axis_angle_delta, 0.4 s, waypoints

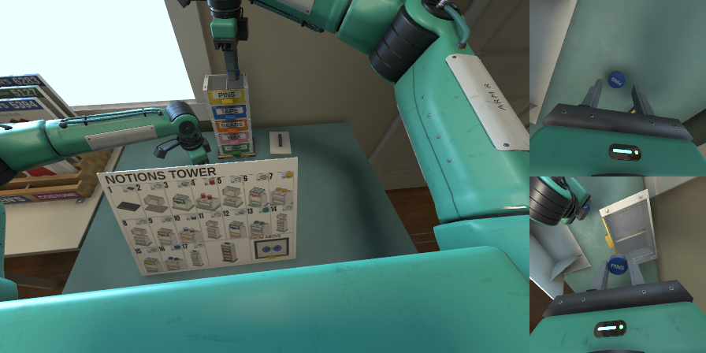R 660 21 330, 0 0 -100, 99 -16 0, 34. L 566 164 51, -1 0 -100, 91 41 -1, 55. Base. Head -6 54. Camera 129 -6 586, 58 -6 -81, -11 -99 0

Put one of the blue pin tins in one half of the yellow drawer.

right position: 3.6 0.0 -0.7; rotation: -0.01 -0.04 1.00 9.2; gripper: 3.1
left position: 0.0 0.0 0.0
base: 0.0 0.0 0.0
head: 0.1 0.0
